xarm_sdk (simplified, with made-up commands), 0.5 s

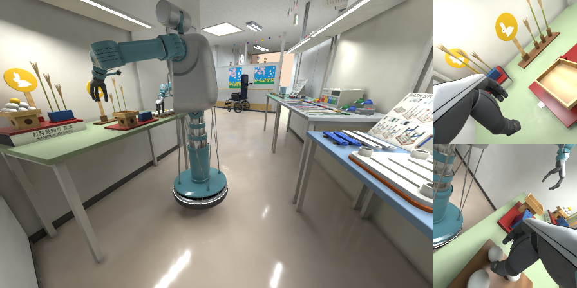R 362 -289 789, 0 0 -100, 26 97 0, 29, tips 15 17 125, 15 77 125, 7 43 74. L 535 187 952, 0 -1 -100, -94 35 0, 56, tips 15 -11 124, 21 -82 125, 4 -82 125. Base. Camera -155 1148 1036, 1 -93 -37, -100 -1 -1
right.set_servo_cartesian([362.5, -289.1, 789.3, -179.9, -0.1, 164.8])
right.set_gripper_position(253)
right.move_thumb(15.4, 16.6, 124.5)
right.move_index(15.3, 77.2, 125.5)
right.move_middle(6.6, 43.1, 73.7)
left.set_servo_cartesian([535.5, 187.0, 952.3, 180.0, -0.6, -110.7])
left.set_gripper_position(496)
left.move_thumb(15.3, -10.7, 124.3)
left.move_index(20.9, -81.9, 125.5)
left.move_middle(4.5, -81.7, 125.0)
base.move(0.0, 0.0, 0.0)

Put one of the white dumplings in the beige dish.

right.set_servo_cartesian([362.7, -289.1, 773.8, -179.9, -0.1, 164.8])
right.set_gripper_position(239)
right.move_thumb(15.4, 19.1, 124.5)
right.move_index(15.3, 74.3, 125.5)
right.move_middle(6.6, 43.2, 73.8)
left.set_servo_cartesian([535.5, 186.8, 952.3, 180.0, -0.6, -110.7])
left.set_gripper_position(500)
left.move_thumb(15.4, -10.2, 124.2)
left.move_index(20.9, -81.7, 125.5)
left.move_middle(4.5, -81.6, 124.9)
base.move(0.0, 0.2, 0.0)
